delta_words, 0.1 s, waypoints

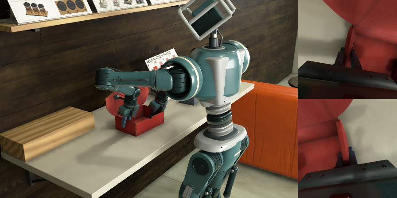R 7 807 1922, -37 87 32, 65 1 76, 10. L -137 783 1756, -23 95 20, 65 0 76, 19. Base. Camera 830, 0 34 94, 100 1 0

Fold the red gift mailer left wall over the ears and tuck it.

R down 7 tipaway 0 close 1 L left 2 down 16 near 4 tipaway 8 tipleft 9 close 2 B500500500
